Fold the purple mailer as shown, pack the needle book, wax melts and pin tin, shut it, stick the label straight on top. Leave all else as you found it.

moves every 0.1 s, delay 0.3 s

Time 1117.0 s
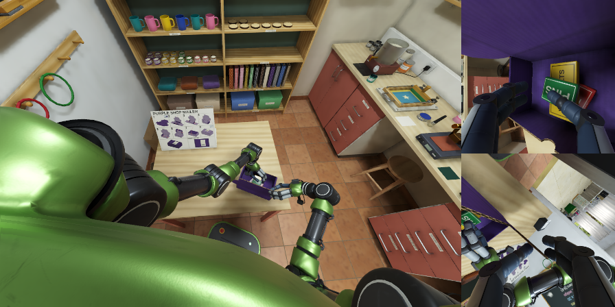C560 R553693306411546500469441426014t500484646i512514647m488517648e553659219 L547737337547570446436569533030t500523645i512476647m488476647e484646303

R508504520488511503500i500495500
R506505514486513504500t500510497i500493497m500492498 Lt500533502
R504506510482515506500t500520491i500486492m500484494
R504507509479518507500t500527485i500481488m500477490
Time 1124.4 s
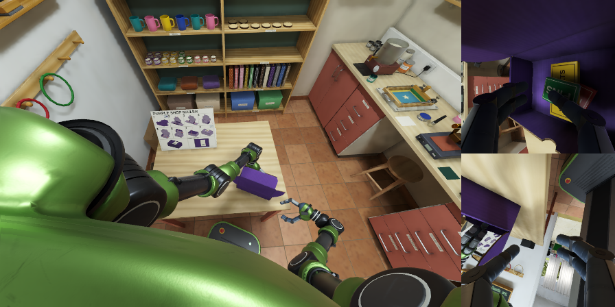C560 R575732291417554516506537407058t500462645i512537647m488537646e563658229 L547737337547570446435569533031t500524645i512476647m488476647e484646303

hold
hold
R499501501
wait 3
R494497509
R489494517500501500500
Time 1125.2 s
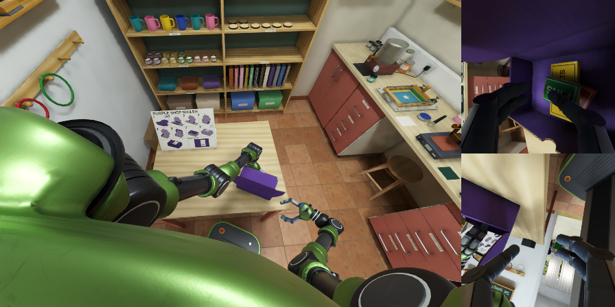C560 R575732291417553516506536407058t500462645i512537647m488537646e563658229 L547737337547570446436569533031t500524645i512476647m488476647e484646303

R487493524499502501500
R488494527498503502500
R490496529497505503500
R490499529495506505500
R487499527493509508500m500500501
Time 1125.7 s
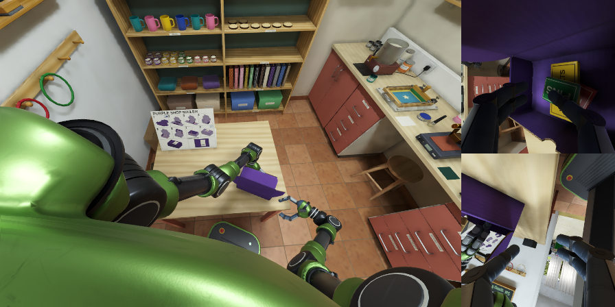C560 R572731295417553516505536407058t500462645i512537647m488537646e562658229 L547737337547570446435569533031t500524645i512476647m488476647e484646303

R482499524491512510500
R478497520489514512500
R474496516489515512500t500497501
R473495512489514512500t500494502
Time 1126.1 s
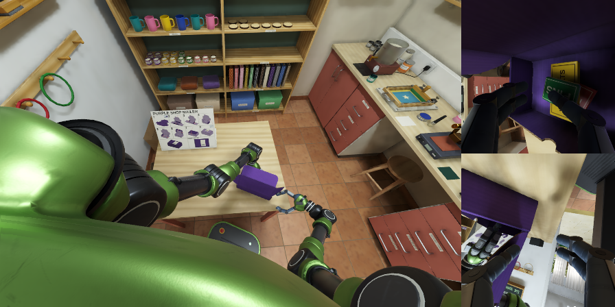C560 R569730304415550518498531405057t500463645i512537647m488537646e563658231 L547737337547570446435569533031t500524645i512476647m488476647e484646303

R473494509490513511500t500492502
R480495505493509508500t500492502
Rt500495501
hold
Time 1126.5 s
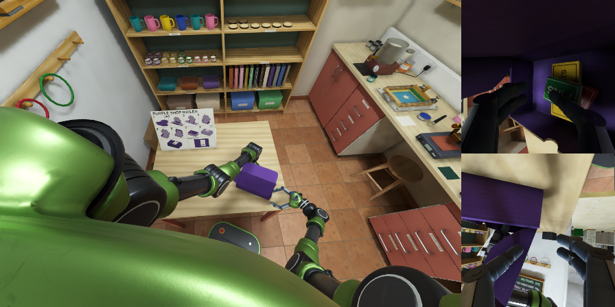C560 R562729309413541527479518404053t500466645i512537647m488537647e558659228 L547737338547570446435569533032t500525645i512476647m488476647e483646303

Rt500499500
Rt500501500
R498500501t500502499
R498500501499500500500i500496500m500496500
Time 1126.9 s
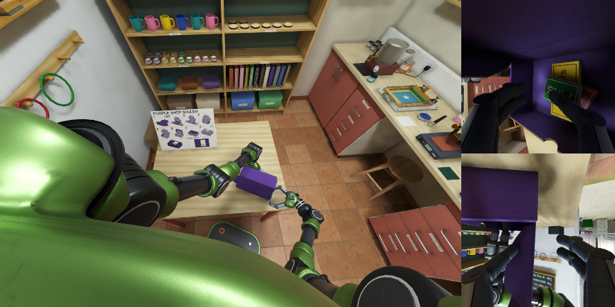C560 R558727310412537531471511405062t500458647i512537647m488537647e555659224 L547737337547570446435569533032t500525645i512476647m488476647e484646303

R494498501497503502500t500504499i500495500m500495500 Lt500531502
R491497502496505504500t500505500i500495500m500495500
R490497502496505504500t500501500i500495500m500495500
R490499503t500499500i500495500m500494500 Lt500530502
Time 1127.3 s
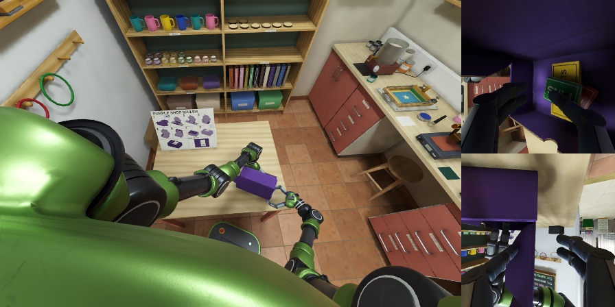C560 R558727310412537531470510405059t500459646i512536647m488536647e555659223 L547737337547570446435569533032t500525645i512476647m488476647e484646303

R491500503i500495500m500494500
R492500503i500495500m500494500
R492500502i500495500m500494500
R492500502i500495500m500494500
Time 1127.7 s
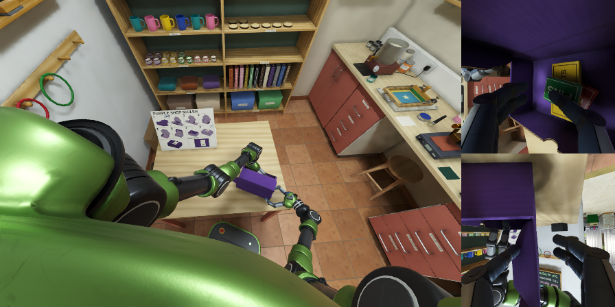C560 R555726311413534534465505406051t500461645i512530647m488529647e553659221 L547737338547570446435569533032t500525645i512476647m488476647e484646303

R492500501i500495500m500494500
R493501501i500495500m500494500
R493501501i500495500m500494500
R494500500i500495500m500494500
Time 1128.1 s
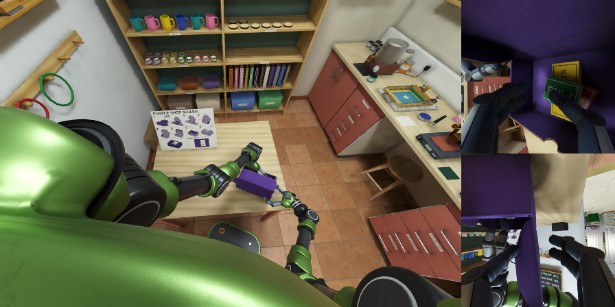C560 R553726312413534534465505406047t500460645i512525647m488523647e553659220 L547737337547570446435569533032t500525645i512476647m488476647e484646303

R494500499i500495500m500494499
R495500499i500495500m500494499
R496500501i500495500m500494500
R498500503i500495500m500495500 Lt500529502
